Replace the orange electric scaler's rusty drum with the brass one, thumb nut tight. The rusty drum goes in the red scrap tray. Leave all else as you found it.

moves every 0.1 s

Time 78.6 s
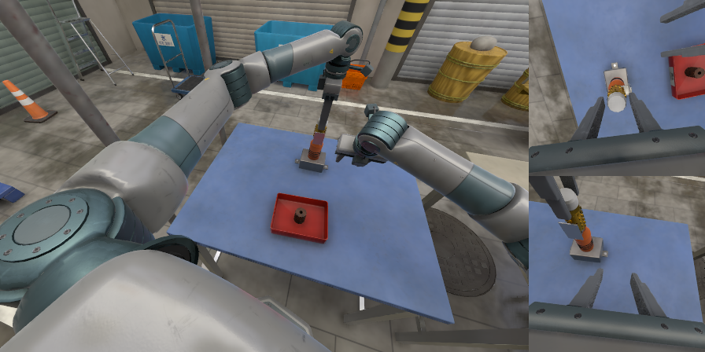C550 R575614365517584552595500469058e624576274 L556603402500600500480500402052e479551370

L500498499500477500500
hold
L500498498500499500460
L500499498500500500460
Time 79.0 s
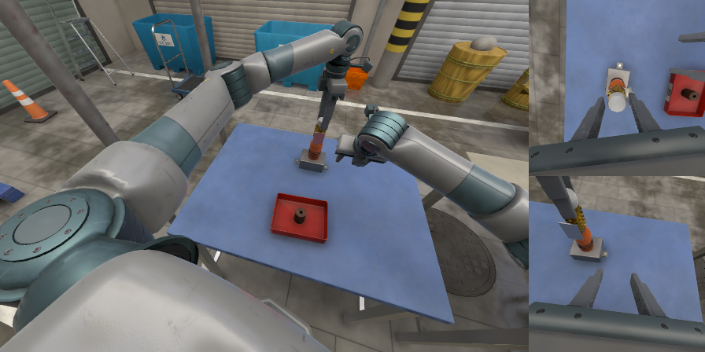C550 R575614365517584552595500469058e624576274 L557602402500600500500500400038e479551369

L500499499500500500463
hold
L499499499500504500500
L500499499500523500500
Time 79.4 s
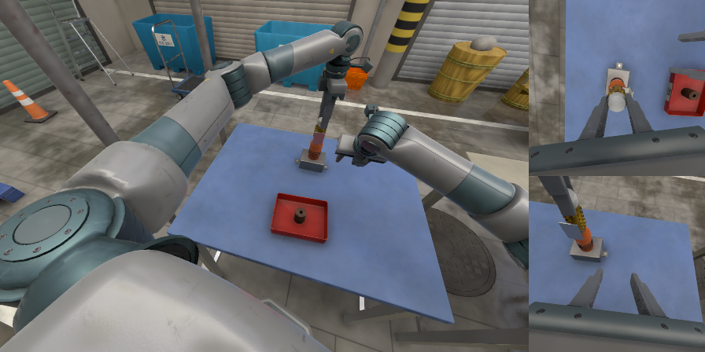C550 R575614365517584552595500469058e624576275 L557602402500600500497500400036e479551370

L500499499500545500500
L500499499500560500500
L500499499500566501500
L500499499500567500500
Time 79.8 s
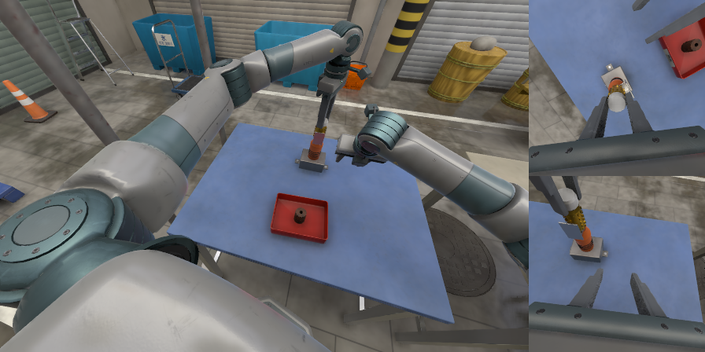C550 R575614365517584552595500469058e624576275 L557602402500600500433500426036e479550370

L500499499500568500500
L500499499500568500500
L500499499501568500500
L500499499501568500500
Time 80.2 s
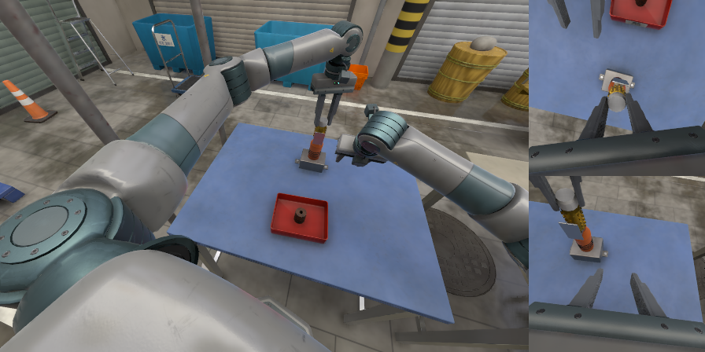C550 R575614365517584552595500469058e624576275 L557603402500600500400500499036e479549370

L500499499501568500500
L500499499501568500500
L500499499501568500500
L500499499501568500500
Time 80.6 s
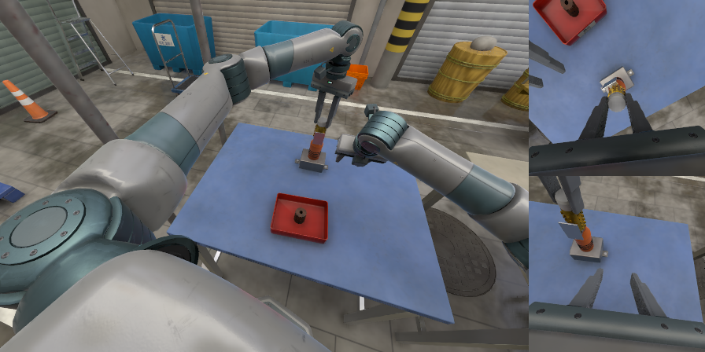C550 R575614365517584552595500469058e624576275 L556603402500600499432500573036e479548370

L500499499501568500500
L500499499501568500500
L500499499501568500500
L500499499501568500500
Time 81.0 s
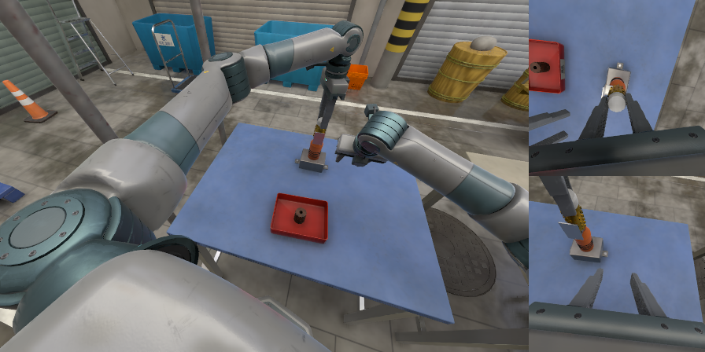C550 R575614365517584552595500469058e624576275 L556603402500600499507501600036e479547370

L500499499501568499500
L500499499500568499500
L500499499500568499500
L500499499500567499500
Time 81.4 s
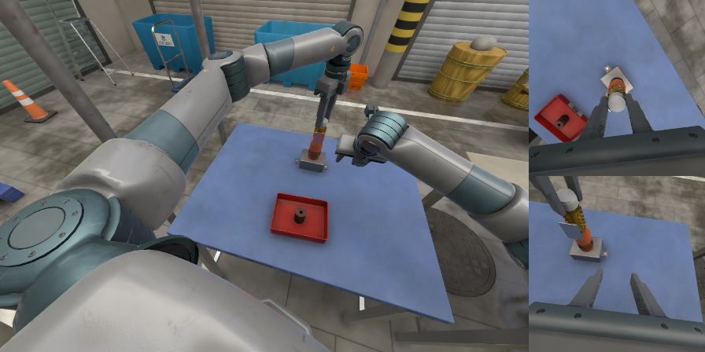C550 R575614365517584552595500469058e624576275 L556603402499600500578501562036e478546370

L500499499500567499500
L500499499500568499500
L500499499500568499500
L500499498500568499500
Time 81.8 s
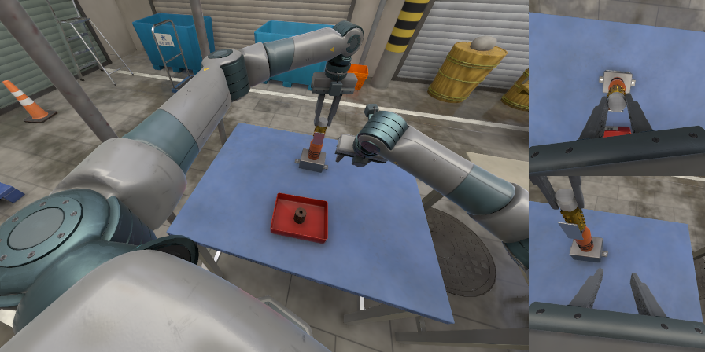C550 R575614365517584552595500469058e624576275 L556603402499600500599501485036e478545370

L500499498500568499500
L500499498500568499500
L500499498499564499500
L500499498499545500500
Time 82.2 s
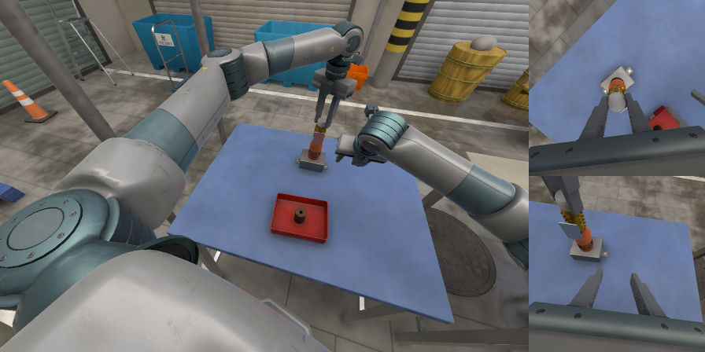C550 R575614365517584552595500469058e624576274 L556603402500600501559501419036e478545370

hold
L500499499499508500500
hold
hold
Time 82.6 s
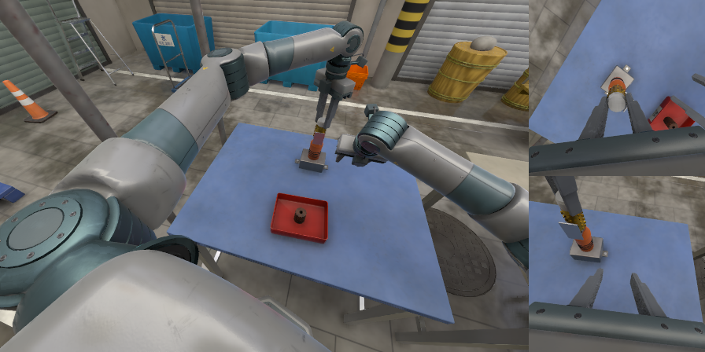C550 R575614365517584552595500469058e624576275 L557603402500600501548501412036e478545370

hold
hold
hold
L500499499499499500515
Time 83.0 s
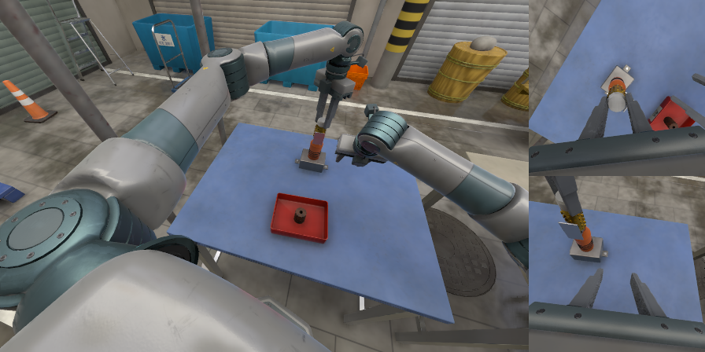C550 R575614365517584552595500469058e624576275 L557603403500600500548501412042e478545370

hold
L500499498
hold
L499499498500488500500
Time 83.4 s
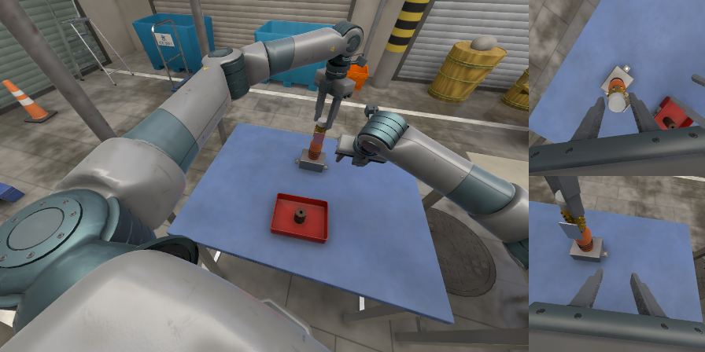C550 R575614365517584552595500469058e624576274 L557603402500600500549500413051e478545370

L499499498500466500500
L500499498501446500500
L500499498501436500500
L500498499500433500500
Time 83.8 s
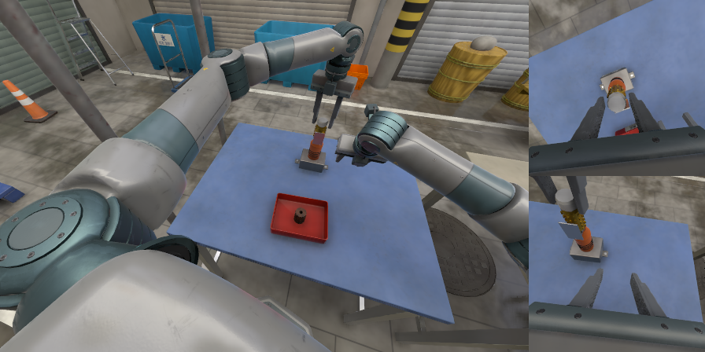C550 R575614365517584552595500469058e624576274 L557603402499600500591501458051e478545370

L500498499500433499500
L500499499500433499500
L500499498500433500500
L500499498500432500500
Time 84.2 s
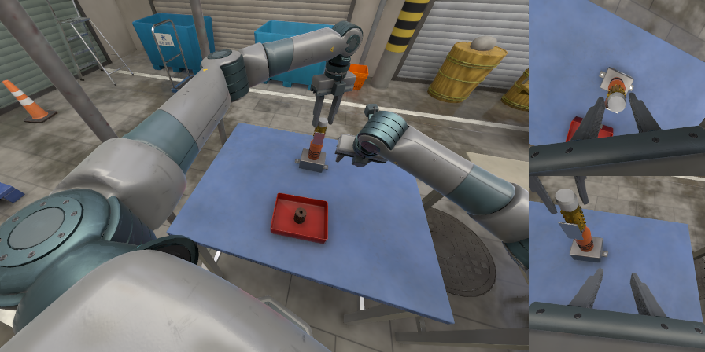C550 R575614365517584552595500469058e624576274 L556603402500600500593500538051e478546370

L500498498500432500500
L500499498500432500500
L499499499500433500500
L499499499500433500500
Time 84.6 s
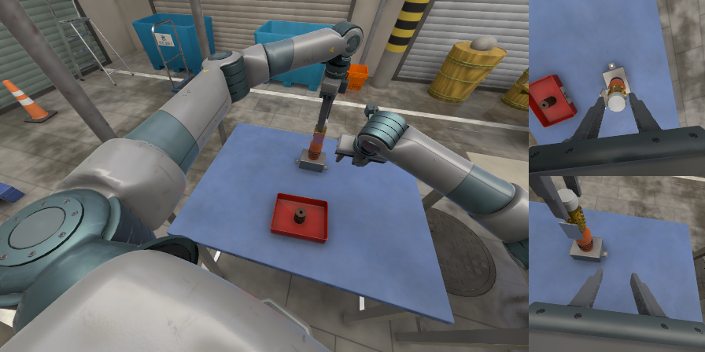C550 R575614365517584552595500469058e624576274 L556603402500600500535500594051e478546370

L500498499500433500500
L500498499500432500500
L500498498500432500500
L500499498500432500500
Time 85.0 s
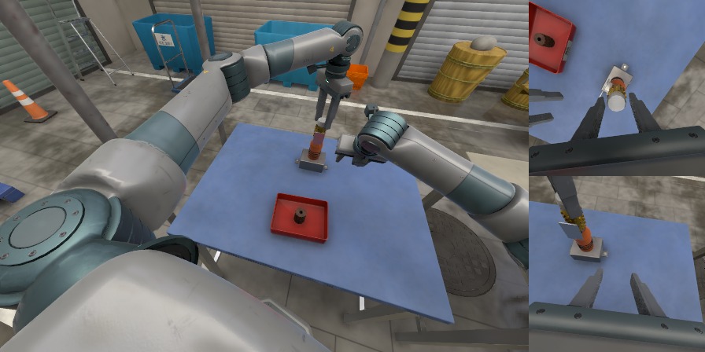C550 R575614365517584552595500469058e624576274 L557603402500600500455500589051e478547370

L499499498500432500500
L499499499500433500500
L500499499500433500500
L500499498500433500500
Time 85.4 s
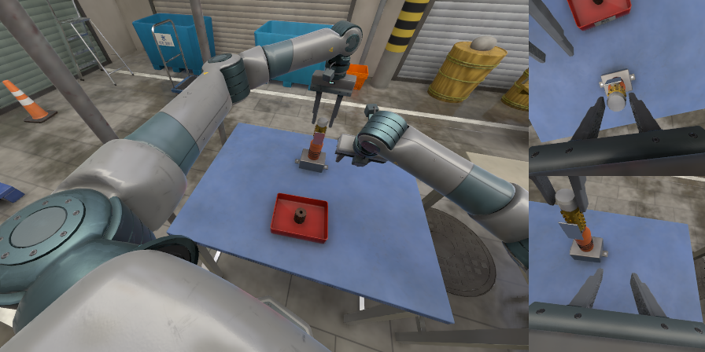C550 R575614365517584552595500469058e624576274 L556603402500600500404500528051e478548370

L500499498500432501500e507506498
L500498498500432501500
L500499499500432500500
L500498499501433500500
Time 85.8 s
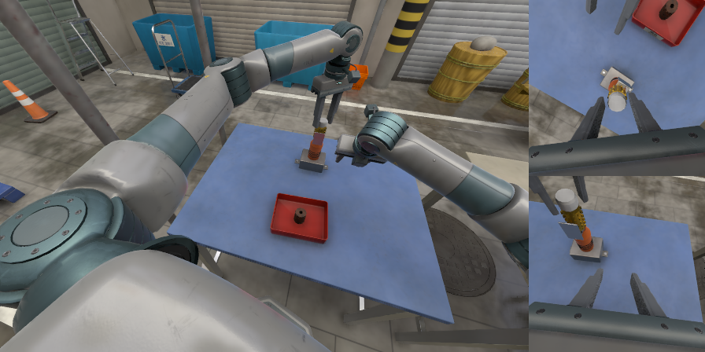C550 R575614365517584552595500469058e624576274 L557603402500600500414500449051e479549370

L499499499500433500500
L500498498500432500500
L500499498500432500500
L500499498500445500500
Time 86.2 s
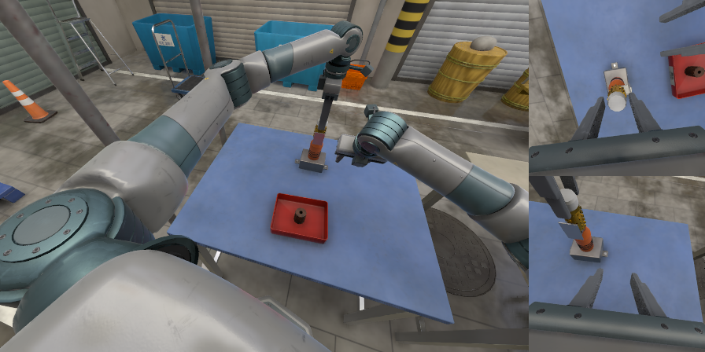C550 R575614365517584552595500469058e624576274 L557603402500600500479500402051e479551370

L500499498500467500500
L500499499500486500500
hold
L500499499500499500460
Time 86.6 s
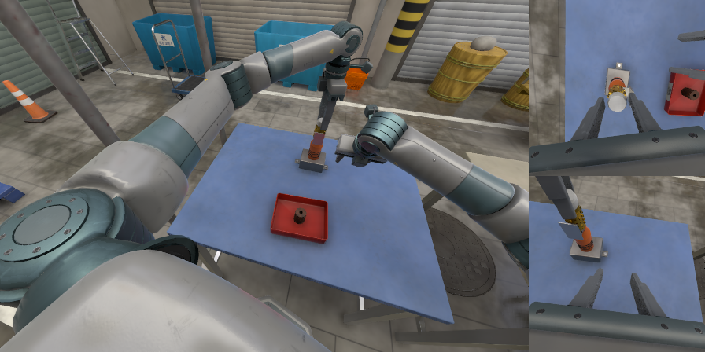C550 R575614365517584552595500469058e624576274 L557603402500600500499500400051e479551370

L500498498500500500460
L500498498500501500460
L499498499500501500490
L499498499500513500490
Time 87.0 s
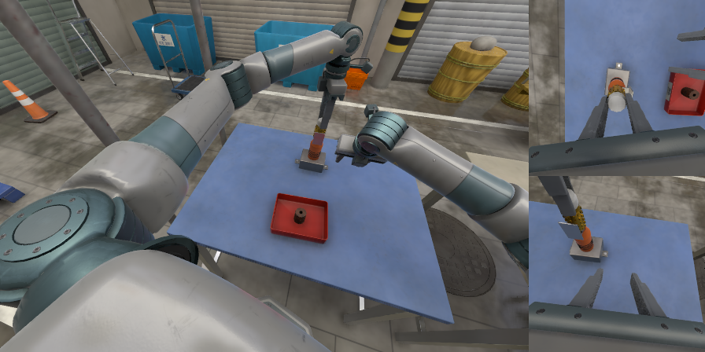C550 R575614365517584552595500469058e624576274 L557603402500600500497500400036e479551370

L499498499500534500490
L500498499500553500500
L500498499500563500500
L500498499501567500500
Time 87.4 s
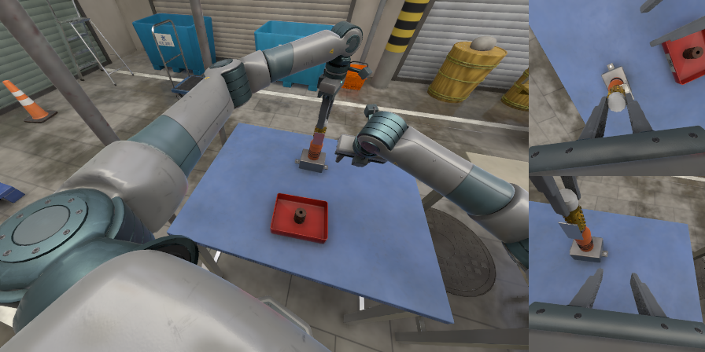C550 R575614365517584552595500469058e624576274 L556603402500600500440500420036e479550370

L500498499501568500500
L500498499500568500500
L500498499500567500500
L500498499501567500500
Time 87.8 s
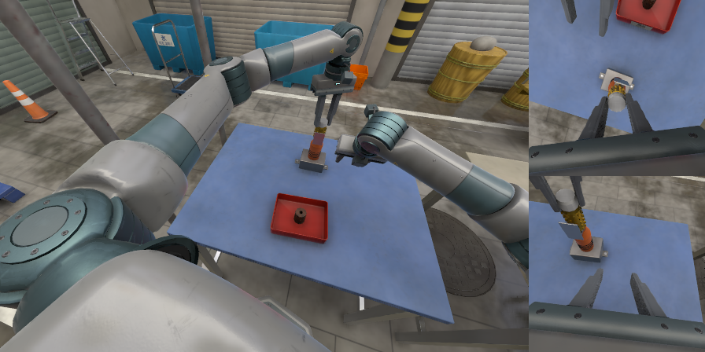C550 R575614365517584552595500469058e624576274 L557603402500600500401500490036e479549370

L500498499501567500500
L500498499500568500500
L500498499500568500500
L500498499500568500500
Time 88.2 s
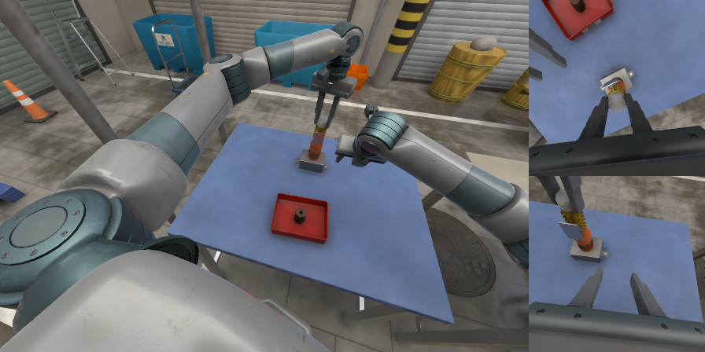C550 R575614365517584552595500469058e624576274 L556603402500600500425500566036e479548370

L500498499500568500500
L500498499500568499500
L500498499500567499500
L500499499500567500500
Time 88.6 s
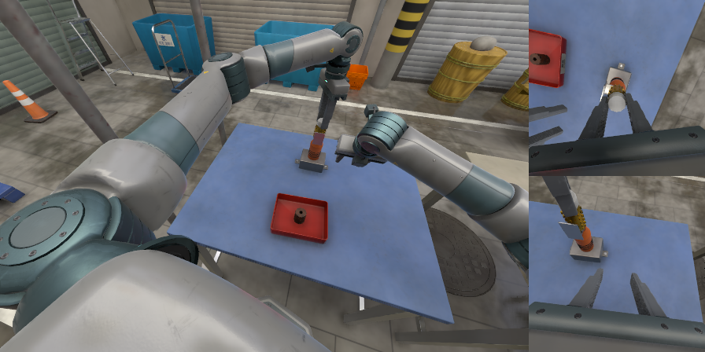C550 R575614365517584552595500469058e624576274 L556603402500600500497500600036e478547370

L500499499500567500500
L500499499500568500500
L500499499500568500500
L500499499500568500500
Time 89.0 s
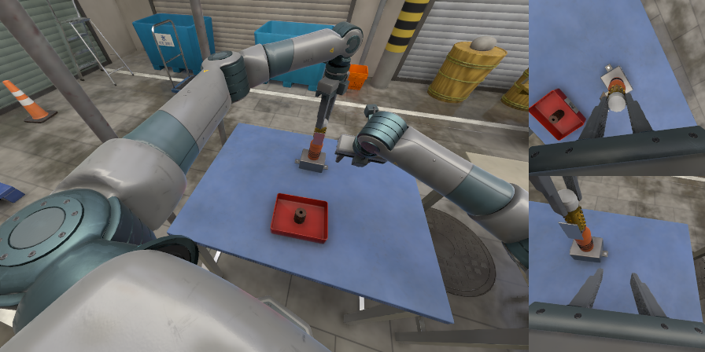C550 R575614365517584552595500469058e624576275 L556603402500600500571500570036e478546370

L500499499500568500500
L500499498500568500500
L500499498500567500500
L500499498500567500500
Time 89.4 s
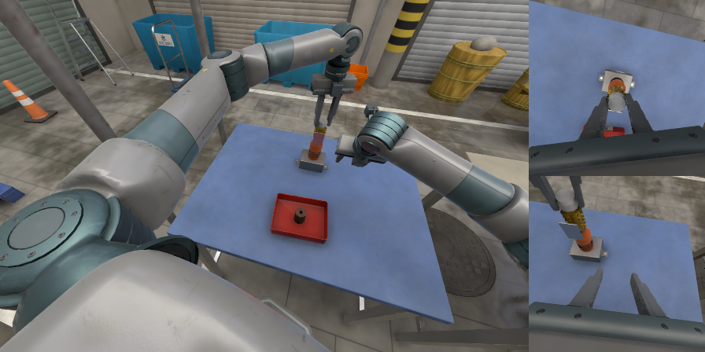C550 R575614365517584552595500469058e624576274 L556603402500600500600500496036e478546370

L500499498500568500500
L500499498500568500500
L500499498500568500500
L500499498500555500500
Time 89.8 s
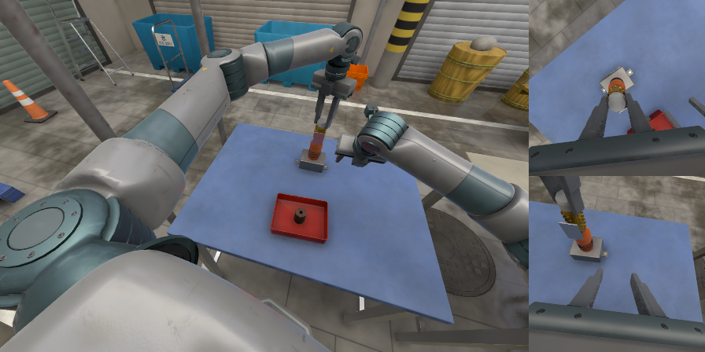C550 R575614365517584552595500469058e624576274 L556603402500600500565500424036e478545370

L500499499500533500500
L500498499500514500500
hold
hold
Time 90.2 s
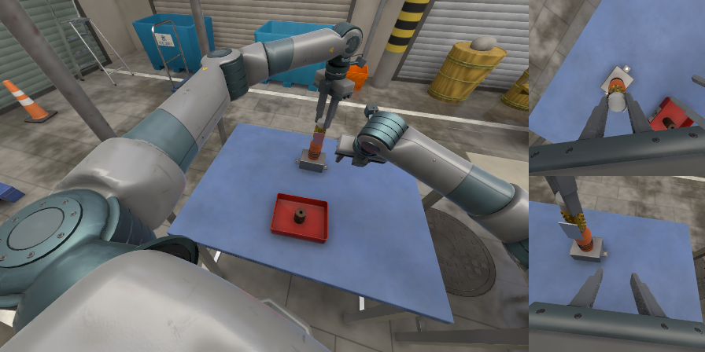C550 R575614365517584552595500469058e624576274 L557603402500600500549500413036e478545370

hold
L500498499500500500515
hold
L499499498
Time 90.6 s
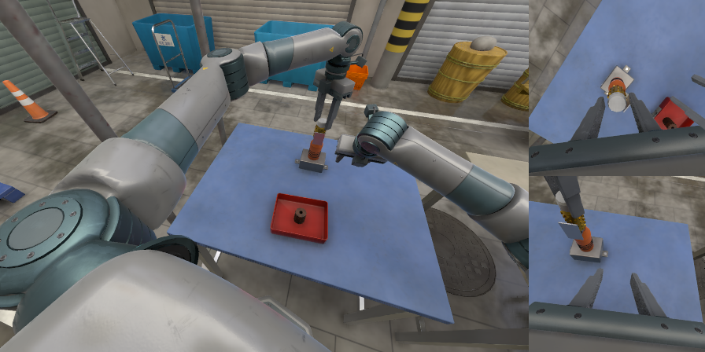C550 R575614365517584552595500469058e624576274 L557603403500600500549500413051e478545370

hold
L499499498500488500500
L500499498500466500500
L500499498500446500500
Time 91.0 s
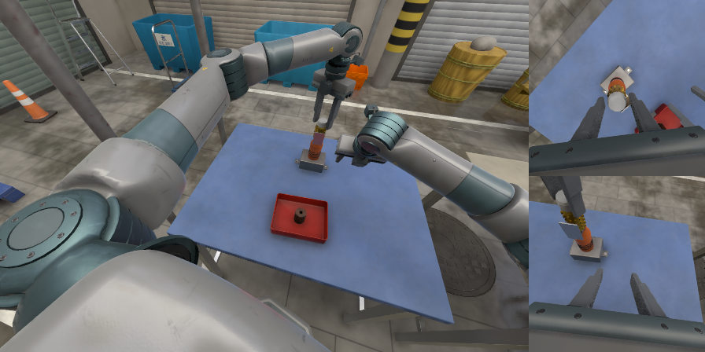C550 R575614365517584552595500469058e624576274 L556603402500600500568500427051e478545370

L500499498500436500500
L500499499500433500500
L500499499500432500500
L500499499500432500500
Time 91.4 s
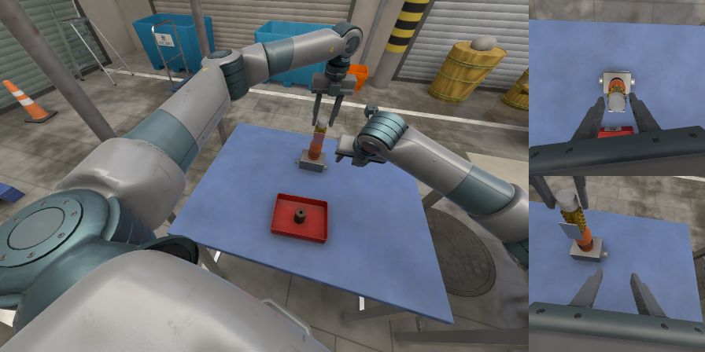C550 R575614365517584552595500469058e624576274 L556603402500600500600500499051e478545370

L500499498500433500500
L500499498500433500500
L500499498500433500500
L500498499500432500500
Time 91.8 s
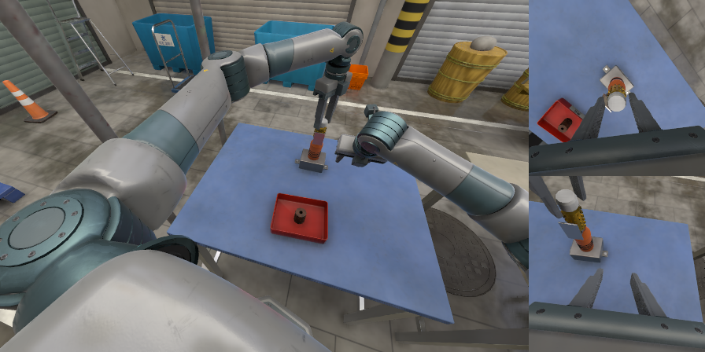C550 R575614365517584552595500469058e624576274 L557603402500600500569500572051e478546370

L500498499500432500500
L500498499500432500500
L499499499500432500500
L499499499501433500500
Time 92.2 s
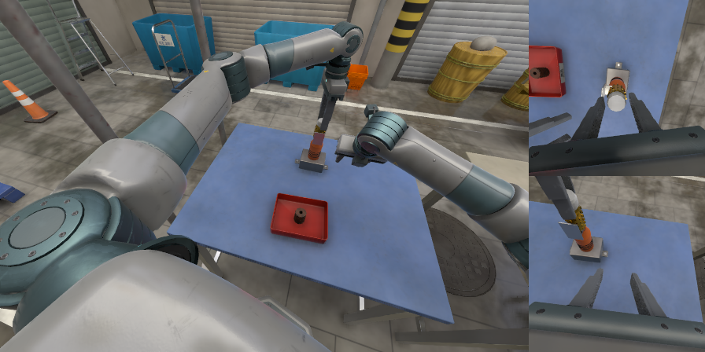C550 R575614365517584552595500469058e624576274 L556603402500600500494500600051e479546370

L499499498501433500500
L500499498500433500500
L500499498500432500500
L500499499500432500500
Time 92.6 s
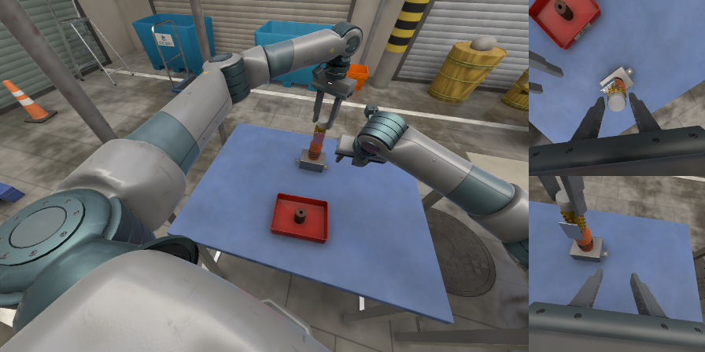C550 R575614365517584552595500469058e624576274 L556603402500600500423500564051e478547370

Re500500500 L500499498500432500500e505507499
L500499498500432500500
L500499498500433500500
L500499499500433500500
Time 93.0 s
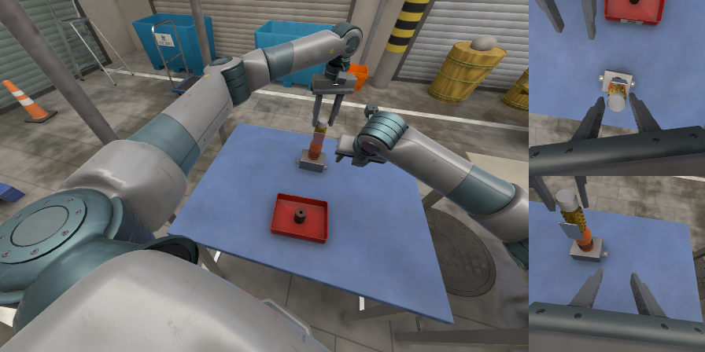C550 R575614365517584552595500469058e624576274 L557603402500600500401500487051e479549370

L500498499500433500500
L499498499500432500500
L499499498500432501500
L500499498500432501500
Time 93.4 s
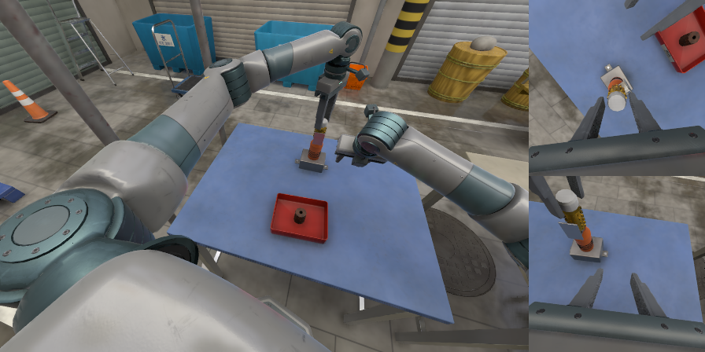C550 R575614365517584552595500469058e624576274 L556603402500600500442500418051e479550370

L500499498500433500500
L500499499500445500500
L500499499500467500500
L500499499500486500500
